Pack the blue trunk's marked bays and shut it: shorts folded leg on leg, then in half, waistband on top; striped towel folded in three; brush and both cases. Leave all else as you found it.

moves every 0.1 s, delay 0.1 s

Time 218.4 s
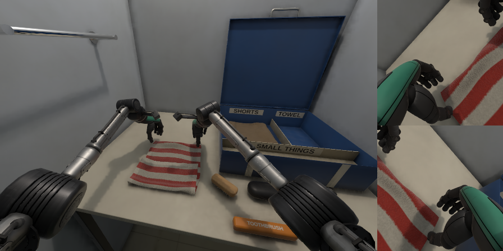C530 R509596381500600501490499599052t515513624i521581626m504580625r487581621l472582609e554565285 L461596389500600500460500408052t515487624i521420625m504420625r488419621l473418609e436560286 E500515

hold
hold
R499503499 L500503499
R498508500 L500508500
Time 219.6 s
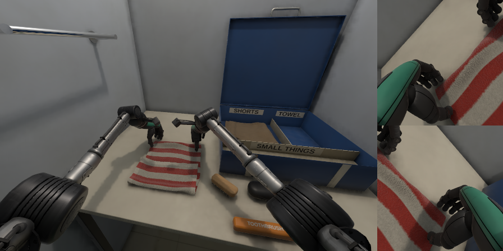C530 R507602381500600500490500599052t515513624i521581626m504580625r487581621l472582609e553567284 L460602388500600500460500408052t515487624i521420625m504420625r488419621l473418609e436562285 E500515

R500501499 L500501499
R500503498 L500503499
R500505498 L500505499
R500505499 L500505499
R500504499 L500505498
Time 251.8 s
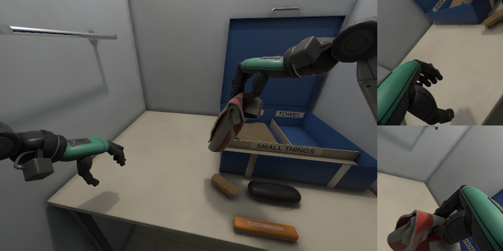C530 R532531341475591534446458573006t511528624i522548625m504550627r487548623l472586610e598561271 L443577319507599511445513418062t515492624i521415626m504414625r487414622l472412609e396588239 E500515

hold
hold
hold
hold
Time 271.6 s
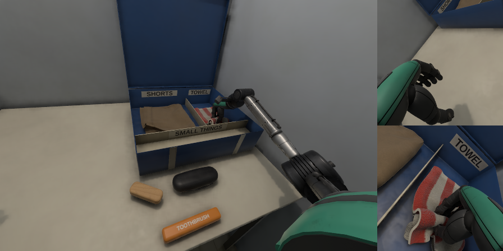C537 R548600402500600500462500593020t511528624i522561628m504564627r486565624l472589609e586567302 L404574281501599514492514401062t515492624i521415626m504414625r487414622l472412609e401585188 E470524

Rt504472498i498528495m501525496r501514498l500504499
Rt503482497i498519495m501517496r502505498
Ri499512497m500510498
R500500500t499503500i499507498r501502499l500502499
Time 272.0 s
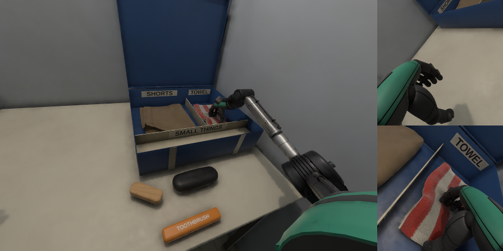C537 R548601402500600500462500593087t517494623i520597623m504597623r487592622l472592608e586567302 L404574280501599513492514401062t515492624i521415626m504414625r487414622l472412609e401585188 E470524

R500500500t498506502i500496501m500501501r500499499l500501500
Rt498511502i501488503m500495502r500494500l500497501
R500501500t500513502i501485503m500492502
Rt500514501i501487502m500493502
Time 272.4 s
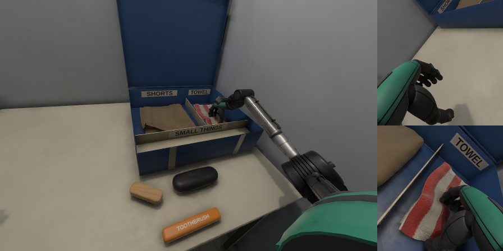C537 R548601402500600500462500593077t515502625i520593624m504596624r488589622l473590609e586567302 L404574280501599514492514401062t515492624i521415626m504414625r487414622l472412609e401585188 E470524

Rt500508500m500495501r500497500l500498500
Rt500502499r500496500l500497500
Ri500496500m500497500r500495500l500495500
Ri500496500m500497500r500494500l500495500
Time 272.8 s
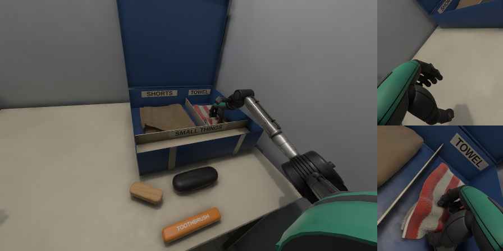C537 R548601402500600500462500593060t515511625i521584626m504589625r488584622l473586609e586567302 L404574280501599514492514401062t515492624i521415626m504414625r487414622l472412609e401585188 E470524

Ri500496500m500497500r500495500l500496500
Ri500496500m500497500r500496500l500497500
Rr500497500
Rr500497500l500498500
Ri500498500m499499500
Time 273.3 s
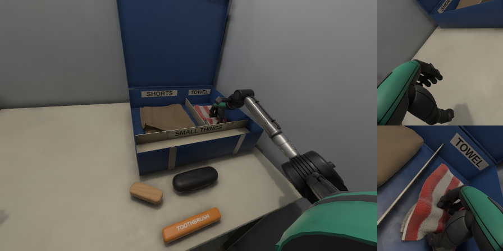C537 R548601402500600500462500593057t516511624i521581626m505585625r488578622l473580609e586567302 L404574280501599514492514401062t515492624i521415626m504414625r487414622l472412609e401585188 E470524

hold
Rm500499500l500499500
Ri500498500r500498500
hold
Rl500499500
hold
Rm500499500
hold
hold
Rt499501500i500498500
hold
hold
Rt500501500l500499500
Rr500499500
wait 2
R500494500t500504500i500497500m500498500
R500488500t500505500i500496500
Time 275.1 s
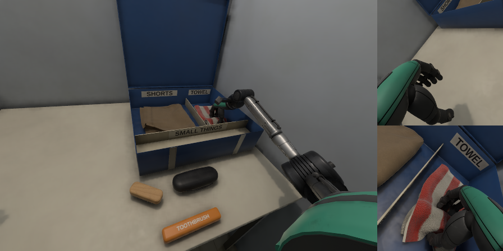C537 R548601402500600500462500593054t515511624i521579626m504583625r488575622l472577609e586567302 L404574280501599514492514401062t515492624i521415626m504414625r487414622l472412609e401585188 E470524

R499484500r500498500l500499500
R498483501t500503500i500497500m500498500r500497500l500498500
R497488505m500498500l500497500
R496494509m500498500r500497500
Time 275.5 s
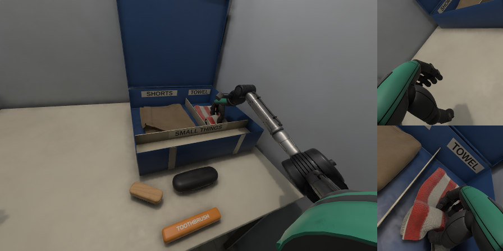C537 R548596402500600500462500593047t515516624i521575626m504580625r488573622l472576609e586566303 L404574280501599513492514401062t515492624i521415626m504414625r487414622l472412609e401585188 E470524

R495497511t500498500i500505500m499500500r500507500l500507500
R495497511t500497500i500507500m500501500r500509500l500508500
R496502507l500507500
R499505503
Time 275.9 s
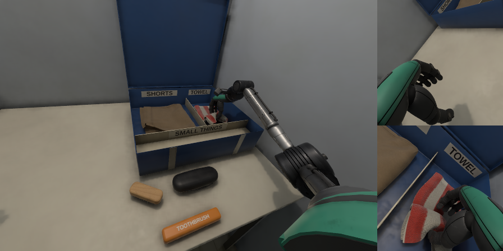C537 R546594406500600500462500593049t515515624i521578626m504579625r488578622l472580610e581564306 L404574280501599513492513401062t515492624i521415626m504414625r487414622l472412609e401585188 E470524

R500508500
R500509500
R500509501
R500508501
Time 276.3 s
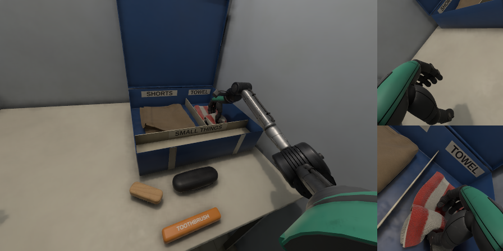C537 R546597407500600500462500593052t515513624i521580626m504580625r488581622l472583610e580565306 L404574280501599514492514401062t515492624i521415626m504414625r487414622l472412609e401585188 E470524

R500508500
R500508500
R500505500
hold
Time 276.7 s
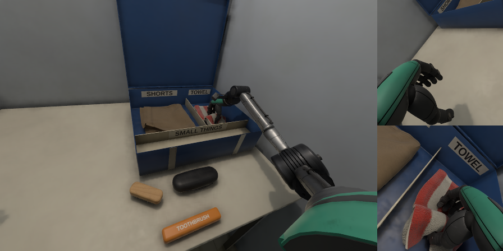C537 R546600407500600500462500593052t515513624i521580626m504580625r488581622l472583610e580566306 L404574280501599514492514401062t515492624i521415626m504414625r487414622l472412609e401585188 E470524

hold
hold
Rt498485500
Rt497484501
Rt497479498
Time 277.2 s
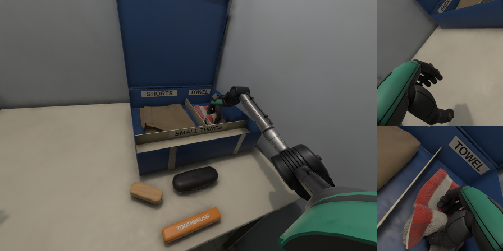C537 R545601407500600500462500593055t514510625i521580626m504580625r488581622l472583610e580566306 L404574280501599514492514401062t515492624i521415626m504414625r487414622l472412609e401585188 E470524

Rt497478494
Rt497478491
Rt498484493
hold
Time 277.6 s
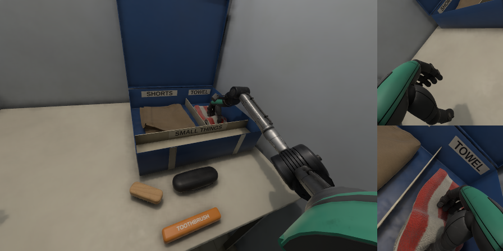C537 R546601407500600500462500593084t510481620i521580626m504580625r488581622l472583610e580566306 L404574280501599514492514401062t515492624i521415626m504414625r487414622l472412609e401585188 E470524

hold
hold
R498500503
R497500506
R496500507
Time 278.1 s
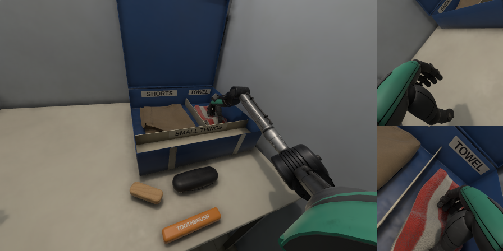C537 R545601407500600500462500593091t509474617i521580626m504580625r488581622l472583610e579566306 L404574280501599514492514401062t515492624i521415626m504414625r487414622l472412609e401585188 E470524

R496500506
R496500506
R497499507
R496500507
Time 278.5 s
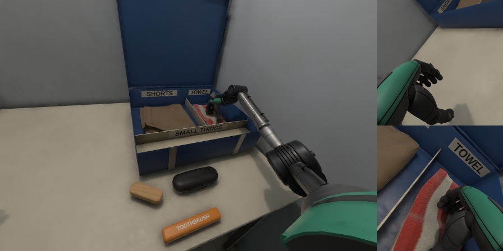C537 R544601410500600500462500593091t509474617i521580626m504580625r488581622l472583610e576565308 L404574280501599514492514401062t515492624i521415626m504414625r487414622l472412609e401585188 E470524

R496500507
R496500506
R497500506
R497500507
